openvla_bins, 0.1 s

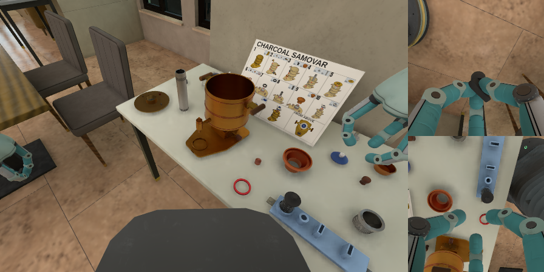R 303 18 338, 0 68 74, -92 29 -27, 31, tips 0 -23 147, 20 11 147, -21 12 147. L -514 107 515, -1 67 74, -99 10 -10, 2, tips 0 13 146, 3 -5 144, -7 -4 146. Base. Camera 570, 0 -67 -74

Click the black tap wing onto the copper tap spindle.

128 128 128 128 128 128 56 128 128 128 128 128 128 128 128 128 128 128 128 128 128 128 60 128 128 128 128 128 127 128 128 128 128 128 128
